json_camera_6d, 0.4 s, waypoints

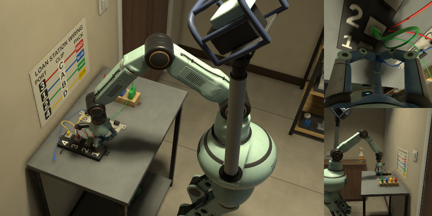R -258 140 1825, 0 61 79, 38 -73 57, 15, tips 0 -15 131, 14 7 132, -14 7 132. Base. Camera 1435, 5 -71 -70
{"arm": {"position": [-0.258, 0.140, 1.825], "rotation": [-0.926, -0.294, 0.235, 0.376, -0.732, 0.568], "gripper": 0.015, "thumb": [0.000, -0.015, 0.131], "index": [0.014, 0.007, 0.132], "middle": [-0.014, 0.007, 0.132]}, "base": [0.000, 0.000, 0.000]}

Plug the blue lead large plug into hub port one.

{"arm": {"position": [-0.258, 0.142, 1.824], "rotation": [-0.926, -0.294, 0.235, 0.376, -0.732, 0.567], "gripper": 0.011, "thumb": [0.000, -0.016, 0.132], "index": [0.011, 0.006, 0.130], "middle": [-0.011, 0.006, 0.131]}, "base": [0.000, 0.000, 0.000]}
